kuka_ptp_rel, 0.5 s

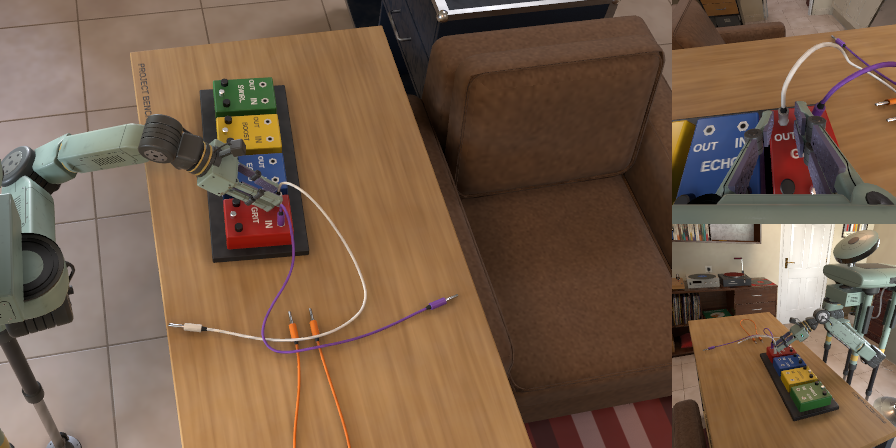R joints -98 73 59 132 98 74 -17, 665 184 96, 78 -16 -61, -21 -98 0, 26. Torso joints 591. Base. Camera 468 -905 1540, 17 56 -81, 97 -21 6

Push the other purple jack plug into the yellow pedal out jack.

PTP_REL {A1 -1.05, A2 1.13, A3 -1.33, A4 0.35, A5 -2.30, A6 0.87, A7 4.95}
GRIP(27.9)
